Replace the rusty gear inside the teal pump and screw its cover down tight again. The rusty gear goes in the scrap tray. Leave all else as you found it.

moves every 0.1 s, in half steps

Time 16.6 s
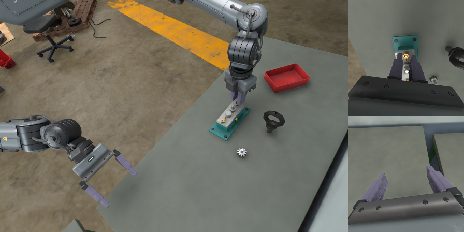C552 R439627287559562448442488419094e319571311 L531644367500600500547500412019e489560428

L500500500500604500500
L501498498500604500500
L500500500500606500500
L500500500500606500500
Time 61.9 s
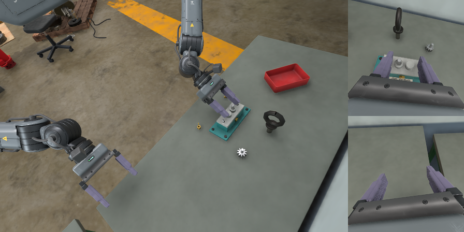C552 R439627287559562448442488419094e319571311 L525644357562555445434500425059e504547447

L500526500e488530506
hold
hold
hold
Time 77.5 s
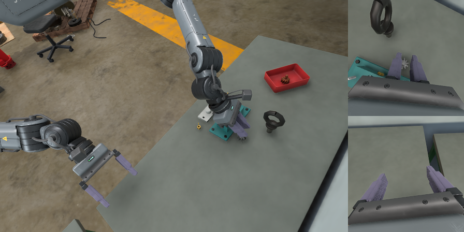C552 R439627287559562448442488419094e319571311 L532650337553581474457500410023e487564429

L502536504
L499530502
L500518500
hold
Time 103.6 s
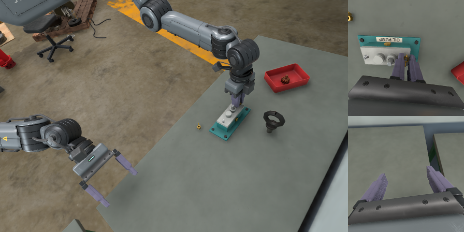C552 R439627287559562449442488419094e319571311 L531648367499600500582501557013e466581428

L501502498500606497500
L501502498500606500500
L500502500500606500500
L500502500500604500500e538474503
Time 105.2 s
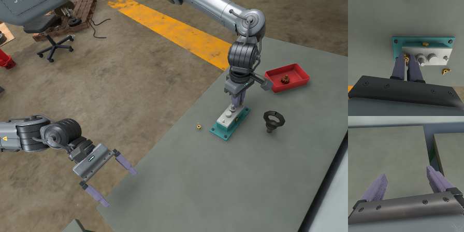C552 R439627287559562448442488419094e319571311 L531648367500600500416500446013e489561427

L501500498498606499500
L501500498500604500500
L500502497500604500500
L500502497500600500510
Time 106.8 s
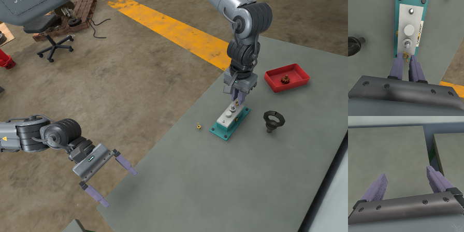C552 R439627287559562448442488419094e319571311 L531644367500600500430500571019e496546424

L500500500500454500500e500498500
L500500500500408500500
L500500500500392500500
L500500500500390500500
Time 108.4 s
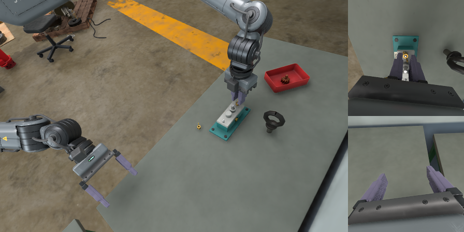C552 R439627287559562449442488419094e319571311 L531644367500600500571500429019e492556427

L498500499500390500500
L501500498500392500500
L500500500499390502500
L500500500500390500500
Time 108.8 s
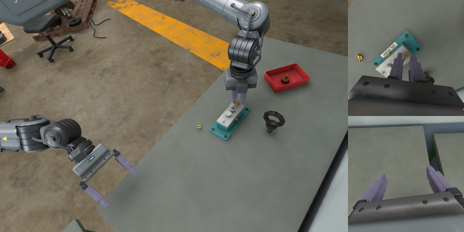C552 R439627287559562448442488419094e319571311 L531644367500600500600500505019e490559428

L500500500500390500500
L498500499500390500500
L500500500500390500500
L500500500500392500500
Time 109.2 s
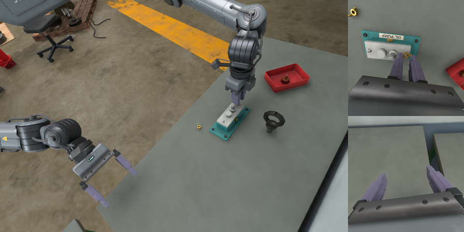C552 R439627287559562448442488419094e319571311 L531644367500600500563500577019e488563428

L500500500500392500500
L500500500500390500500
L500502500500390500500
L500502500500392500500
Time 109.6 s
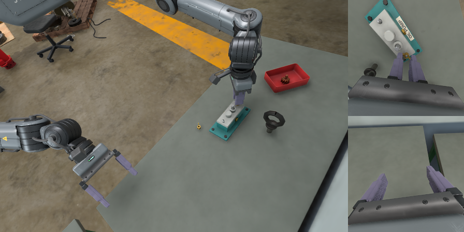C552 R439627287559562448442488419094e319571311 L531644367500600500496500600019e483568429

L500500500500392500500
L500500500500390500500
L500500500500390500500
L500500500500400500500
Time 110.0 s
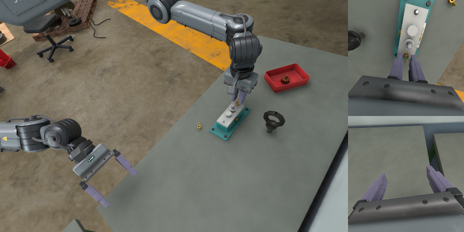C552 R439627287559562448442488419094e319571311 L531644367499600500423499564019e476575429

L500500500501438498500
hold
L500500500498498499500
hold
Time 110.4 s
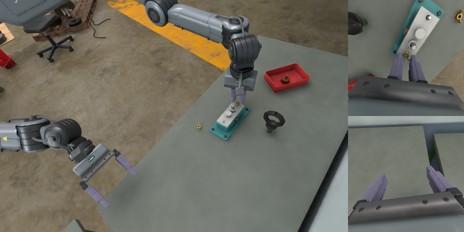C552 R439627287559562448442488419094e319571311 L531644367500600500408500540019e473578429

hold
hold
hold
L501500498
L501500498
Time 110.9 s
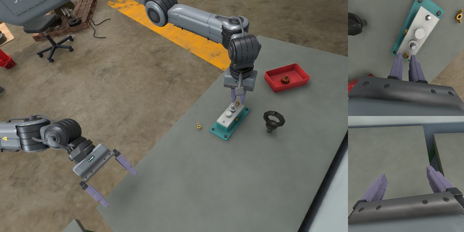C552 R439627287559562448442488419094e319571311 L531644367500600499409500540019e473578429

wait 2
L500500500
hold
L500508500
L500526500
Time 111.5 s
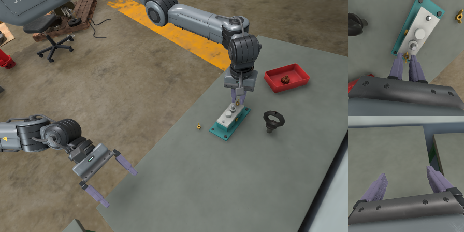C552 R439627287559562448442488419094e319571311 L531644367500600499409500540019e473577429

L499528502501524498500
L500514500501568498500
L501502498500600500481e536470499
L501498498500608500500
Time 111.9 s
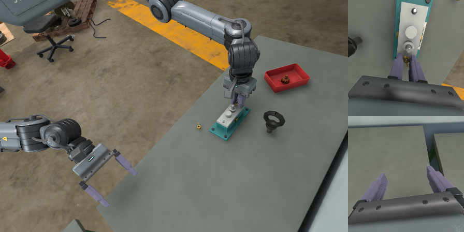C552 R439627287559562448442488419094e319571311 L531648367500600500427500569019e478574429

L502500501500608500500
L502500501500610500500
L501498498500610500500
L501498498500610500500
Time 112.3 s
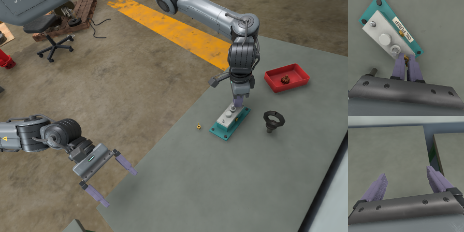C552 R439627287559562448442488419094e319571311 L531648367500600500513500599012e484568429

L502498497500608500500
L502498497500608500500
L502498497500608500500
L501498496500610500500
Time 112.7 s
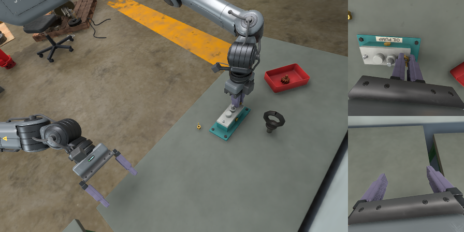C552 R439627287559562448442488419094e319571311 L531648367500600500581500558012e488562428

L501498496500610500500
L501498496500610500500
L501498496500610500500
L501498496500608500500
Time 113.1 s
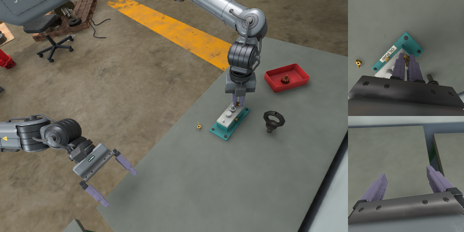C552 R439627287559562448442488419094e319571311 L531648367500600500599500489012e490558426

L498498496500610500500
L498498496500610500500
L498498496500610500500
L498498496500610500500
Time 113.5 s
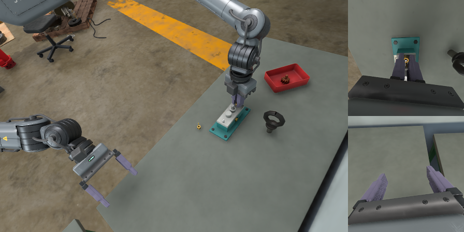C552 R439627287559562448442488419094e319571311 L531649367500600500550500414012e491555424

L498498496500610500500
L498498496500610500500
L497498498500610500500
L497498498500608500500
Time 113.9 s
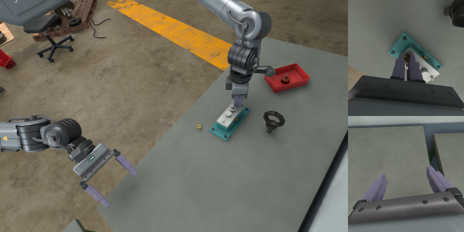C552 R439627287559562448442488419094e319571311 L531649367500600500470500405012e492552423

L497498498500610500500
L498498499500610500500
L498498499500610500500
L498498499500610500500
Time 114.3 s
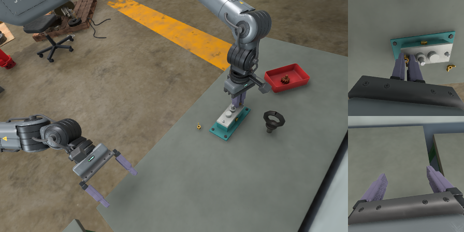C552 R439627287559562448442488419094e319571311 L531649367500600500409500458012e493550422

L498498499500610500500
L498498499500610500500
L498498499500610500500
L500500500500610500500
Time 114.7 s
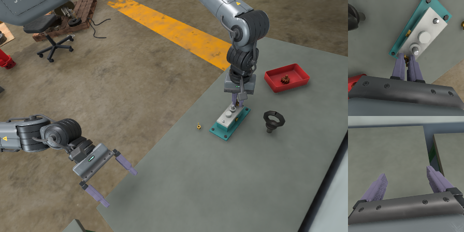C552 R439627287559562448442488419094e319571311 L531649367500600500404500530012e494547421

L500500500500584500510
L500500500500540500507
hold
hold
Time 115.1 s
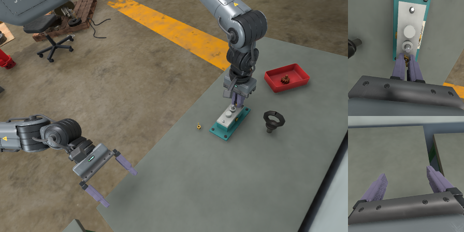C552 R439627287559562448442488419094e319571311 L531649367500600500430500571012e495545421

hold
hold
L500490500
L500474500
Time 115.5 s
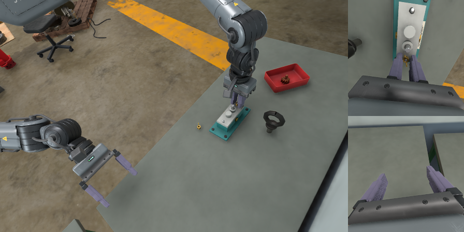C552 R439627287559562448442488419094e319571311 L531648367500600500430500571019e495545422

L503470500
hold
hold
L497500500
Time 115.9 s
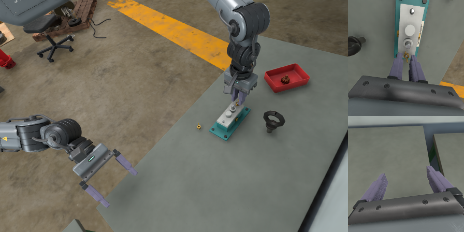C552 R439627287559562448442488419094e319571311 L531644367500600500429500571019e497543423

hold
hold
hold
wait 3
L500502500
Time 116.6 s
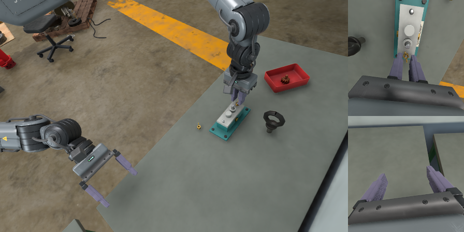C552 R439627287559562448442488419094e319571311 L531644367500600500429500571019e497543424

hold
hold
hold
L500500500500456500500
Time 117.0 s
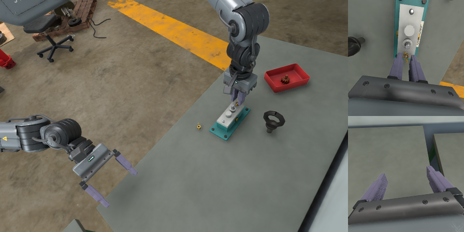C552 R439627287559562448442488419094e319571311 L531644367500600500426500568019e497543424

L500500500500410500500
L499500502500394500500
L499500502500394500500
L502500501500394500500
